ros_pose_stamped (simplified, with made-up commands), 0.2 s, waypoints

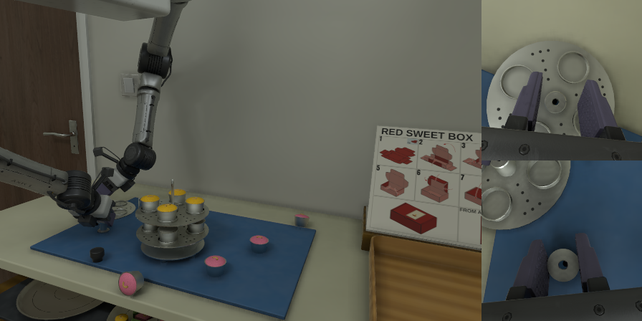R -129 86 45, -35 61 -71, 87 50 0, 31. L -259 172 72, -61 -36 -71, -50 86 0, 41. Base. Camera 676 -398 426, -56 80 -23, 81 58 4
right_pose: {position: {x: -0.1287, y: 0.0865, z: 0.0453}, orientation: {x: -0.462, y: -0.799, z: -0.193, w: 0.332}}
right_gripper: {position: 0.0307}
left_pose: {position: {x: -0.2588, y: 0.1724, z: 0.0723}, orientation: {x: 0.240, y: -0.892, z: 0.102, w: 0.370}}
left_gripper: {position: 0.0407}
base: {forward: 0.0000, left: 0.0000, turn_left: 0.000}

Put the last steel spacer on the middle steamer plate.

right_pose: {position: {x: -0.1270, y: 0.0867, z: 0.0584}, orientation: {x: -0.462, y: -0.800, z: -0.192, w: 0.331}}
right_gripper: {position: 0.0270}
left_pose: {position: {x: -0.2585, y: 0.1724, z: 0.0726}, orientation: {x: 0.240, y: -0.892, z: 0.102, w: 0.370}}
base: {forward: 0.0003, left: 0.0001, turn_left: 0.000}
